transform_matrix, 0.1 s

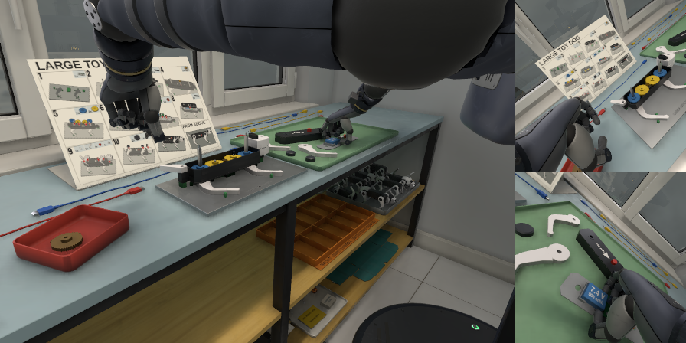R 382 -371 723, 0 -1 -100, 90 -44 0, 19, tips 16 24 106, 17 70 107, 6 44 73, -10 40 65, -21 39 59. L 651 226 871, -11 -13 -99, -76 65 0, 12, tips 18 -28 107, 18 -66 108, 7 -43 74, -10 -40 66, -21 -39 60. Base. Camera 337 670 1024, 27 -89 -37, -96 -29 2
right matrix: 0.440 0.898 -0.001 0.382 0.898 -0.440 -0.006 -0.371 -0.006 0.001 -1.000 0.723; gripper: 0.019; thumb: 0.016 0.024 0.106; index: 0.017 0.070 0.107; middle: 0.006 0.044 0.073; ring: -0.010 0.040 0.065; little: -0.021 0.039 0.059
left matrix: -0.643 -0.759 -0.106 0.651 -0.748 0.652 -0.129 0.226 0.167 -0.004 -0.986 0.871; gripper: 0.012; thumb: 0.018 -0.028 0.107; index: 0.018 -0.066 0.108; middle: 0.007 -0.043 0.074; ring: -0.010 -0.040 0.066; little: -0.021 -0.039 0.060
base: 0.000 0.000 0.000

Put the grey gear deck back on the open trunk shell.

right matrix: 0.440 0.898 -0.003 0.382 0.898 -0.440 -0.005 -0.371 -0.006 0.000 -1.000 0.727; gripper: 0.004; thumb: 0.017 0.033 0.103; index: 0.019 0.061 0.103; middle: 0.006 0.044 0.070; ring: -0.010 0.040 0.062; little: -0.021 0.039 0.056
left matrix: -0.643 -0.759 -0.106 0.651 -0.748 0.652 -0.129 0.225 0.167 -0.004 -0.986 0.871; index: 0.017 -0.066 0.108; middle: 0.007 -0.043 0.075; little: -0.021 -0.039 0.059
